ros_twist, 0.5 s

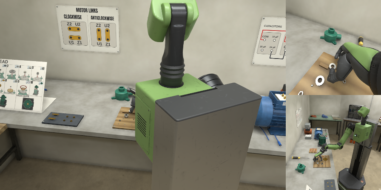R 675 -150 25, 17 33 -93, 88 -47 0, 23, tips 16 20 106, 17 74 107, 6 44 74, -10 40 66. Base. Camera -483 355 767, 79 -40 -46, -44 -90 2

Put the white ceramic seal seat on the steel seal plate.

twist: {linear: {x: 0.003, y: 0.001, z: -0.039}, angular: {x: 0.00, y: 0.00, z: 0.00}}
gripper: {position: 0.023}
thumb: {thumb_x: 0.000, thumb_y: 0.000, thumb_z: 0.000}
index: {index_x: 0.000, index_y: 0.000, index_z: 0.000}
middle: {middle_x: 0.000, middle_y: 0.000, middle_z: 0.000}
ring: {ring_x: 0.000, ring_y: 0.000, ring_z: 0.000}
cmd_vel: {linear: {x: 0.000, y: 0.000}, angular: {z: 0.000}}
